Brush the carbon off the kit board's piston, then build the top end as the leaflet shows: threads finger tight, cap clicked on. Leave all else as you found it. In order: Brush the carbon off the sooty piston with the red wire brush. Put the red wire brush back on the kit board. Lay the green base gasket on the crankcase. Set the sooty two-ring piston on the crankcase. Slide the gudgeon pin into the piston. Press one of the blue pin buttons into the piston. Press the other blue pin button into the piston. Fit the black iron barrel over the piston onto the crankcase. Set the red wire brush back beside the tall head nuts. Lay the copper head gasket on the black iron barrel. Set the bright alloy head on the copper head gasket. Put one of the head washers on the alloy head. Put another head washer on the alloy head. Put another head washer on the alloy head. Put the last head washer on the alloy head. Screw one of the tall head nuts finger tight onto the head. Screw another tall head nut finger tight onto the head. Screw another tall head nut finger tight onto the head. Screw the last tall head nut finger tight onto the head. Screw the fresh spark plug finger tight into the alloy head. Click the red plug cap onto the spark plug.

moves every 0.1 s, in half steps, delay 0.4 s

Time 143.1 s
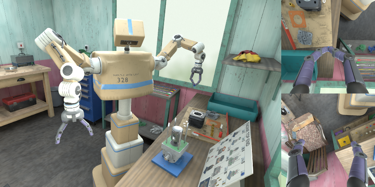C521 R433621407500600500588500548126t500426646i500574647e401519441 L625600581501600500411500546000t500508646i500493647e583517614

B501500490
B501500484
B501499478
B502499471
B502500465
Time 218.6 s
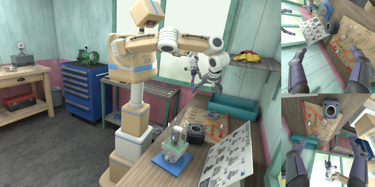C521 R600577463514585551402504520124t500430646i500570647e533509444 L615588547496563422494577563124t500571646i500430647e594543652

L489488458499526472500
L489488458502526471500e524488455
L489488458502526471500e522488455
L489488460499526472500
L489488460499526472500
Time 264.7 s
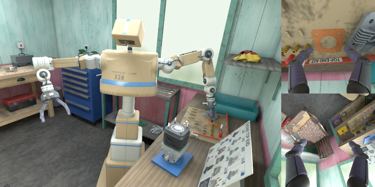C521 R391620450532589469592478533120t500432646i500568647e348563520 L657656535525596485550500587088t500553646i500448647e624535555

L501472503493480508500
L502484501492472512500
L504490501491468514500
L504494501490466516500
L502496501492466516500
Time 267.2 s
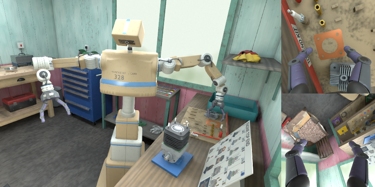C521 R391620450532589469592478533120t500432646i500568647e348563520 L661655534489597477422506562088t500553646i500448647e626546560

L497498501499498502500
hold
L499496502
L499498502
L497512501
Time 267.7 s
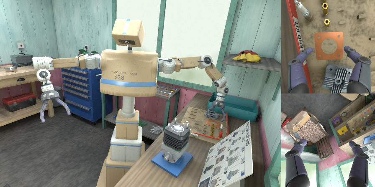C521 R391620450532589469592478533120t500432646i500568647e348563520 L661656534485596475414499550088t500553646i500448647e627549559

L497524503498502499500
L497526503
L497526501
L499522502
L499516502
hold
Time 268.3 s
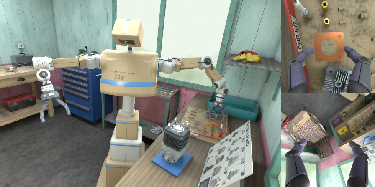C521 R391620450532589469592478533120t500432646i500568647e348563520 L661659534485596475414500550088t500553646i500448647e627552559

hold
Li500499500
Lt500493500i500506500
Lt500497500i500504500
Lt500489500i500516500
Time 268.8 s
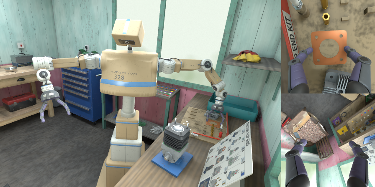C521 R391620450532589469592478533120t500432646i500568647e348563520 L661664534485595474414500551087t500553646i500449646e627556558

Lt500481499i500528497
Lt500475497i500536494
L499492504
L499484504
L497478501
L497476501
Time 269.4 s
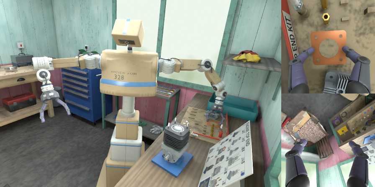C521 R391620450532589469592478533120t500432646i500568647e348563520 L661664534485595474414500551078t500548646i500453646e627556558

hold
L499492502
hold
L499496502
hold
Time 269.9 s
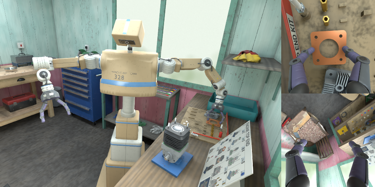C521 R391620450532589469592478533120t500432646i500568647e348563520 L661661534485596474414500551077t500548646i500454647e627553559

R499504502e501510496 L499494502
R497514501e503528497 Le497500503
R497524503e504540495 Le495504507
R497528503e504546495 Le495506509
R499530502e502544494 Le495508509
R499530502e502544494 L497498501e494508506
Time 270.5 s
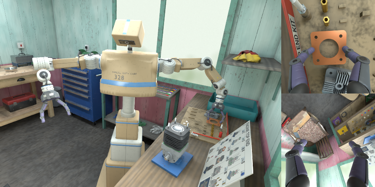C521 R391621450532589469592478533120t500432646i500568647e348563520 L661660534485595474414500551077t500548646i500454647e627553559

R497522501e501538496 Le494506504
R497516503e501522498
Re501510498
R499500502
hold
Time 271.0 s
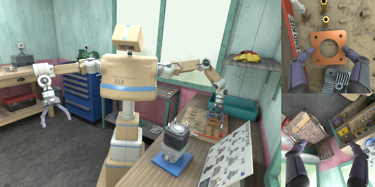C521 R391628450532589469592478533120t500432646i500568647e348575519 L661660534485596475414500551077t500548646i500454647e626555561

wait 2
L499498502
R499490504e500492500 Le503500499
R499480502e500482500 Le503496497
R497472501e500474500 L499498504e506494496
R497468503e500470500 Le506492494
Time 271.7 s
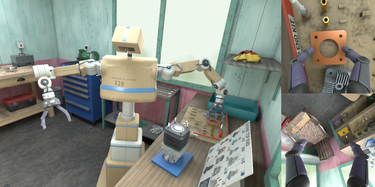C521 R391631450532589469592478533120t500432646i500568647e349578518 L661660534485595474414500551077t500548646i500454647e625555561

R499468504e500468500 Le506492494
R499470502e500470500 Le505492493
R499474502e501476498 L497496501e504492495
R497482501e501484498 Le503496497
hold
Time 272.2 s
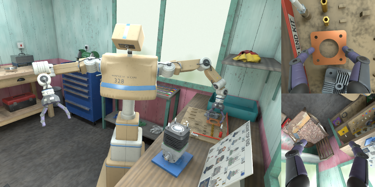C521 R391625450532589469592478533120t500432646i500568647e349573519 L661660534485595474414500551077t500548646i500453647e626554560

hold
hold
hold
R499500504 L499494502
R499506504e500508500 Le499498502
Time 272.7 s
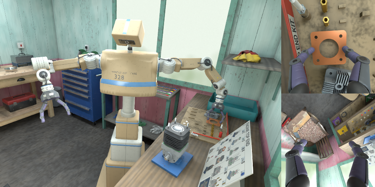C521 R391620450532589469592478533120t500432646i500568647e349567519 L661660534485595474414500551077t500548646i500453647e627553559

R497514501e501518498 Le497502503
R497522501e501526498 Le495504507
R497528501e500530500 Le495506509
R499530502e500532500 Le494508506
R499530504e500532500 Le494508506
R497522503e501526498 L499496502e494506504
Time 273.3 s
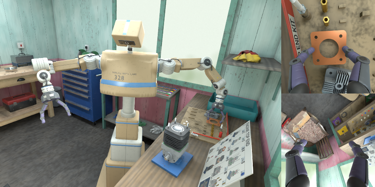C521 R391621450532589469592478533120t500432646i500568647e349569519 L661660534485596474414500551077t500548646i500453647e627553559

R497512501e501516498 L499498504e497506501
hold
R499500502
hold
hold
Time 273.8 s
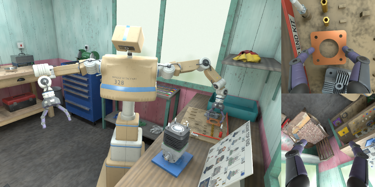C521 R391630450532589469592478533120t500432646i500568647e349577519 L661660534485596474414500551077t500548646i500453647e625555561

hold
R499496502 L497498501
R499488502e500490500 Le503498499
R497478501e500480500 Le504496495
R497470503e500472500 Le506492494
R499468504e500470500 Le506492494
R499468502e500468500 Le506492494
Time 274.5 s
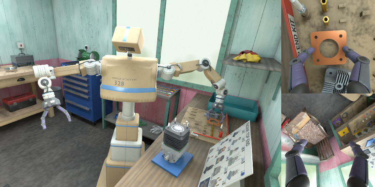C521 R391631450532589469592478533120t500432646i500568647e349578518 L661660534485596474414500551077t500548646i500453647e625555561

R497470501e500472500 Le505492493
R497476501e500478500 L499494502e504492495
R499486504e500486500 Le501494496
hold
hold
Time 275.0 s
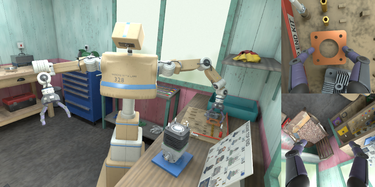C521 R391624450532589469592478533120t500432646i500568647e349571519 L661660534485595474414500551077t500548646i500453647e627554560

hold
hold
R497500501
R497506501e501510498 Le499502504
R499516502e501520498 Le497504508
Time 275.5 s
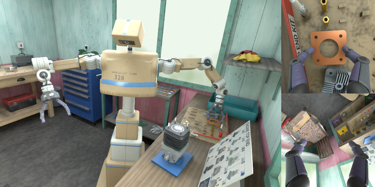C521 R391620450532589469592478533120t500432646i500568647e349568519 L661660534485595474414500551077t500548646i500453647e627553559

R499524502e501528498 L497494501e495504507
R497530501e500532500 Le495506507
R497530503e500532500 L499496502e494508506
R499526504e500528500 L499498502e494508504
R499518502e501522498 Le497506503
R497508501e501512498 Le497504501
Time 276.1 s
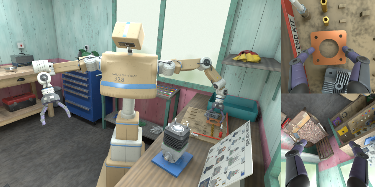C521 R391625450532589469592478533120t500432646i500568647e349572518 L661660534485596475414500551077t500548646i500453647e626553560

hold
hold
hold
hold
hold
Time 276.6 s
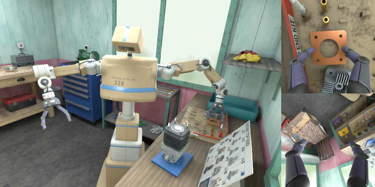C521 R391631450532589469592478533120t500432646i500568647e349578518 L661660534485596474414500551077t500548646i500453647e625555561

R499492502e500494500 L499498502e503500499
R499484502e500486500 Le503496497
R499474502e500476500 Le504494495
R497468501e500472500 Le506492496
R497466503e502468501 Le506492494
R499470504e500470500 Le505492493
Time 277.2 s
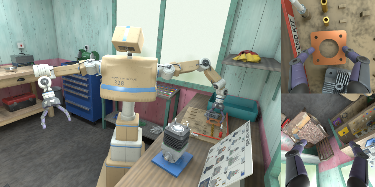C521 R391629450532589469592478533120t500432646i500568647e349578518 L661660534485595474414500551077t500548646i500453647e625555561

R499474502e500474500 L497496501e505492493
R499482502e501484498 Le503496497
R497490501
hold
hold
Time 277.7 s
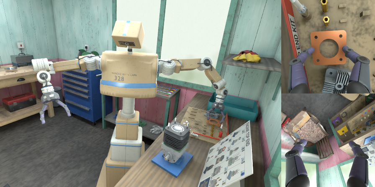C521 R391622450532589469592478533120t500432646i500568647e349570519 L661660534485595474414500551077t500548646i500453647e627553560

hold
hold
R499504504e500506500 L499494502e500498500
R499514504e500514500 Le497500503
R497522501e501524498 Le496504505
R497526501e501530498 Le495506507
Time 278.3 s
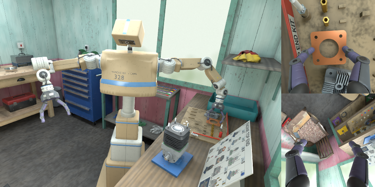C521 R391620450532589469592478533120t500432646i500568647e349568519 L661660534485595474414500551077t500548646i500453647e627553559

R499530502e501534498 Le494508506
R499528502e500532500 L497498503e494508506
R497524503e500528500 Le494508504
R497516503e500520500 L499496502
Re501510498
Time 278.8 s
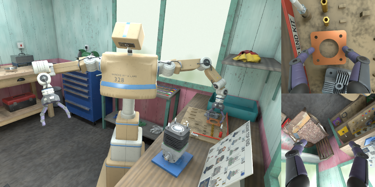C521 R391626450532589469592478533120t500432646i500568647e349572519 L661660534485596474414500551077t500548646i500453647e626554560

hold
hold
hold
L497474501500502500500
L494452500500506500500
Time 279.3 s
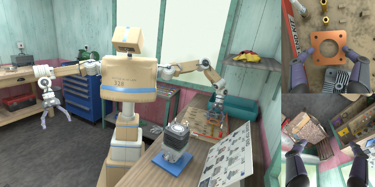C521 R391631450532589469592478533120t500432646i500568647e349579519 L661660534485596474414500551077t500548646i500453647e625555561

L473444497500514500500
L450450493500526500500
L432468489500534500500
L424486486499536502500
L426494487499534502500
L434496489499530502500
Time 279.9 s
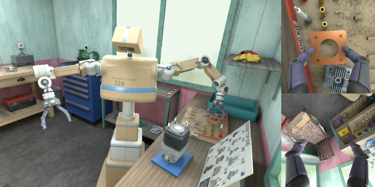C521 R391631450532589469592478533120t500432646i500568647e349579519 L659652534484596475417500555077t500548646i500453647e623549562

R499498502 L448496492497524501500
L465498496499516502500
L482498498500508500500
hold
L499496502499500502500
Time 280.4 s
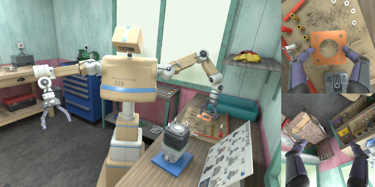C521 R391631450532589469592478533120t500432646i500568647e349579519 L640648530477596482438500578077t500548646i500453647e619539563

hold
hold
hold
R499494502
R499490502e500492500 L499498502e503496497
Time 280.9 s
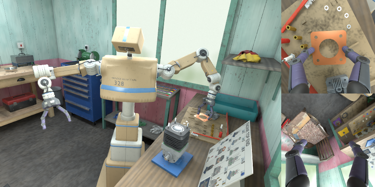C521 R391631450532589469592478533120t500432646i500568647e349579519 L635648529475595483444500583077t500548646i500453647e619538562

R499484502e500484500 Le506494496
R499480502e500480500 Le508494496
R499476502e500478500 L499500502e510494495
R499470502e500472500 Le510492495
R499466502e500468500 Le511490493
R499464502e500466500 Le511490493
